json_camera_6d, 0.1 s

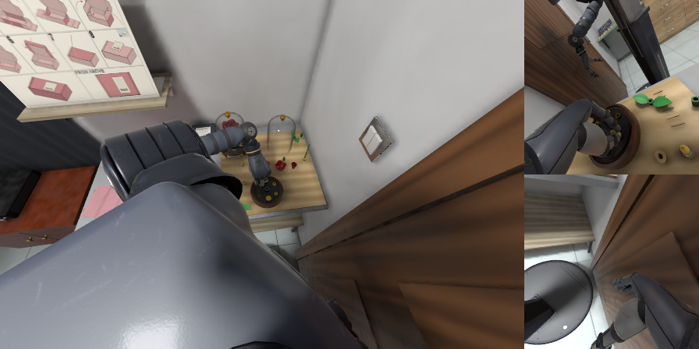R 183 474 571, -34 68 65, 60 -38 71, 96, tips 15 -12 123, 21 106 124, 4 106 125, -13 107 122, -28 104 102. L -18 35 751, 5 57 82, -38 -75 54, 0, tips 15 -39 124, 24 -53 125, 6 -55 125, -10 -43 57, -22 -41 51. Base. Head 51 60. Camera 1539, 0 -50 -87
{"right": {"position": [0.183, 0.474, 0.571], "rotation": [-0.728, -0.625, 0.281, 0.598, -0.378, 0.707], "gripper": 0.096, "thumb": [0.015, -0.012, 0.123], "index": [0.021, 0.106, 0.124], "middle": [0.004, 0.106, 0.125], "ring": [-0.013, 0.107, 0.122], "little": [-0.028, 0.104, 0.102]}, "left": {"position": [-0.018, 0.035, 0.751], "rotation": [-0.923, 0.341, -0.176, -0.380, -0.750, 0.541], "gripper": 0.000, "thumb": [0.015, -0.039, 0.124], "index": [0.024, -0.053, 0.125], "middle": [0.006, -0.055, 0.125], "ring": [-0.010, -0.043, 0.057], "little": [-0.022, -0.041, 0.051]}, "base": [0.000, 0.000, 0.000], "head": [0.885, 1.051]}

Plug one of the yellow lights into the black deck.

{"right": {"position": [0.183, 0.473, 0.571], "rotation": [-0.728, -0.625, 0.281, 0.598, -0.378, 0.707], "gripper": 0.096, "thumb": [0.015, -0.012, 0.123], "index": [0.021, 0.106, 0.124], "middle": [0.004, 0.106, 0.125], "ring": [-0.013, 0.107, 0.122], "little": [-0.028, 0.104, 0.102]}, "left": {"position": [-0.018, 0.040, 0.759], "rotation": [-0.923, 0.339, -0.179, -0.380, -0.746, 0.547], "gripper": 0.000, "thumb": [0.018, -0.057, 0.117], "index": [0.021, -0.043, 0.122], "middle": [0.005, -0.045, 0.120], "ring": [-0.010, -0.043, 0.056], "little": [-0.021, -0.041, 0.052]}, "base": [0.000, 0.000, 0.000], "head": [0.883, 1.050]}
